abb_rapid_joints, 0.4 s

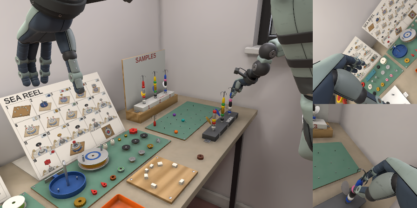R joints 156 67 17 128 60 32 25, 460 -394 909, 37 22 -90, 50 -86 -1, 2, tips 13 29 105, 13 49 106, 6 37 54, -8 35 48. L joints 162 16 -65 68 -70 -44 6, 435 503 1198, -1 0 -100, -100 0 1, 81, tips 13 10 103, 18 -89 104, 3 -89 105, -11 -90 102. Torso joints 669. Base. Camera 107 697 1294, 56 -75 -36, -81 -59 -3
T_ROB_R: MoveAbsJ [156.2,67.2,16.8,128.1,60.5,31.7,24.5], vmax, fine, tool0;
T_ROB_R: g_MoveTo 1.8;
T_ROB_R: Set_thumb [12.6,28.7,104.8];
T_ROB_R: Set_index [13.2,49.0,105.7];
T_ROB_R: Set_middle [5.7,37.0,54.4];
T_ROB_R: Set_ring [-8.1,34.9,48.2];
T_ROB_L: MoveAbsJ [161.5,16.2,-64.9,67.7,-69.8,-44.0,5.5], vmax, fine, tool0;
T_ROB_L: g_MoveTo 80.6;
T_ROB_L: Set_thumb [12.6,10.3,103.3];
T_ROB_L: Set_index [17.7,-89.0,104.3];
T_ROB_L: Set_middle [3.3,-89.5,105.3];
T_ROB_L: Set_ring [-10.5,-90.1,102.1];
Set_torso [669.1];
Set_base [0.0,0.0,0.0];

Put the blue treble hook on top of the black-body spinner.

T_ROB_R: MoveAbsJ [155.0,67.4,16.6,127.9,59.3,32.7,24.1], vmax, fine, tool0;
T_ROB_R: g_MoveTo 0.0;
T_ROB_R: Set_thumb [13.6,36.9,102.7];
T_ROB_R: Set_index [15.2,41.3,103.5];
T_ROB_R: Set_middle [5.6,36.9,54.2];
T_ROB_R: Set_ring [-8.1,35.0,48.1];
Set_base [0.2,0.1,0.0];
